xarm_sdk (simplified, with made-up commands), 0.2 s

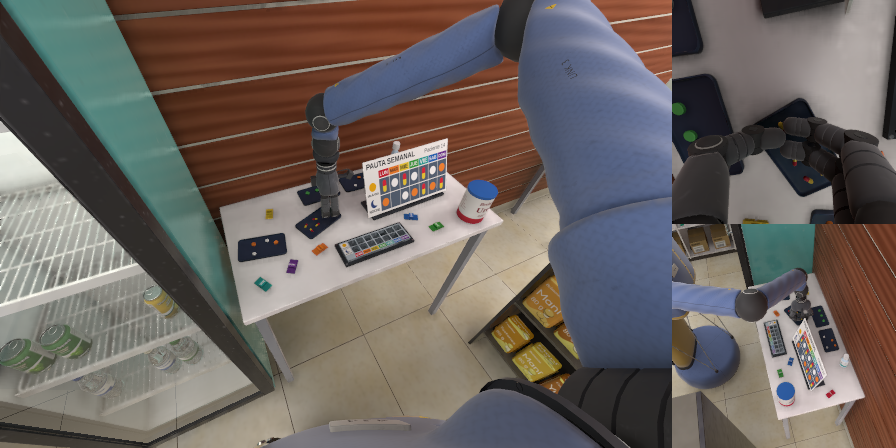R 795 -134 19, 0 0 -100, -100 1 0, 0, tips 0 -10 158, 15 8 159, -15 6 159. Base. Camera 135 -21 685, 66 -14 -74, -21 -98 0
arm.set_servo_cartesian([795.1, -134.4, 19.0, -179.9, 0.1, -90.5])
arm.set_gripper_position(0)
arm.move_thumb(0.0, -9.8, 157.9)
arm.move_index(15.2, 8.3, 159.4)
arm.move_middle(-15.2, 6.1, 158.8)
base.move(0.0, 0.0, 0.0)

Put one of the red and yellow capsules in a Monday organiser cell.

arm.set_servo_cartesian([792.1, -135.0, 21.0, -179.9, 0.1, -90.5])
arm.move_thumb(0.0, -8.3, 157.0)
arm.move_index(15.2, 6.7, 158.5)
arm.move_middle(-15.2, 6.1, 158.4)
base.move(0.0, 0.2, 0.0)
